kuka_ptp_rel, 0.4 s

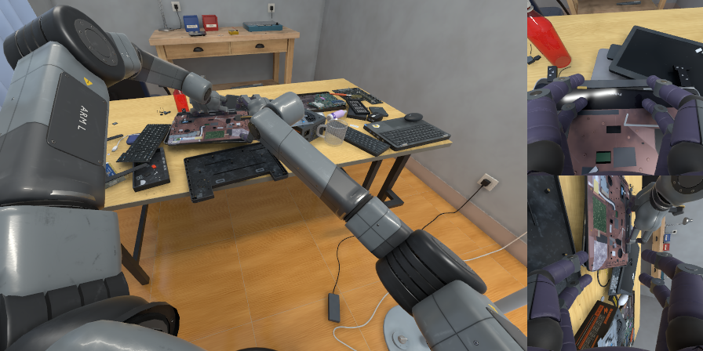R joints 66 -16 -67 63 43 -43 23, 719 451 135, 44 76 -48, 37 34 87, 85, tips 22 -53 176, 22 52 176, -22 52 176, -22 -52 176. L joints -51 138 -3 57 -52 15 -58, 825 719 77, 64 45 -62, 58 -82 0, 100, tips 22 60 176, 22 -60 176, -22 -60 176, -22 59 176. Torso joints 425. Camera 123 42 505, 65 37 -67, 49 -87 0

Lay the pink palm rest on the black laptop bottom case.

R: PTP_REL {A1 0.02, A2 -0.04, A3 0.00, A4 -0.09, A5 0.04, A6 0.02, A7 -0.04}
L: PTP_REL {A1 5.91, A2 -5.60, A3 2.12, A4 7.59, A5 -3.68, A6 -2.60, A7 -8.72}
L: GRIP(100.3)
